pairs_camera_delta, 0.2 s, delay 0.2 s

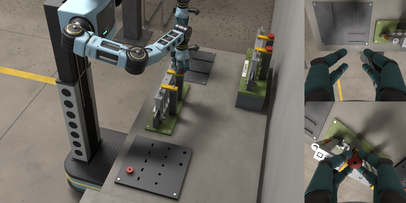R 139 -159 1825, 0 74 68, 32 64 -70, 9, tips 19 -13 130, 19 13 131, -19 11 129, -19 -12 130. L 157 -392 1976, 0 73 68, -31 65 -70, 33, tips 19 24 131, 19 -25 131, -19 -24 131, -19 24 131. Base. Camera 1319, 0 -73 -68

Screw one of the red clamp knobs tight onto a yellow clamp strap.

R: position x=+0 y=+0 z=+0 rotation rx=+0.0 ry=+49.5 rz=+45.4 grip=-9 thumb thumb_x=-1 thumb_y=+5 thumb_z=-2 index index_x=+0 index_y=-7 index_z=-3 middle middle_x=+0 middle_y=-4 middle_z=-1 ring ring_x=+0 ring_y=+7 ring_z=-3 | L: position x=+0 y=+0 z=+0 grip=-1 thumb thumb_x=+0 thumb_y=+0 thumb_z=+0 index index_x=+0 index_y=+0 index_z=+0 middle middle_x=+0 middle_y=+0 middle_z=-1 ring ring_x=+0 ring_y=-1 ring_z=-1 | base forward=+0 left=+0 turn_left=+0.0
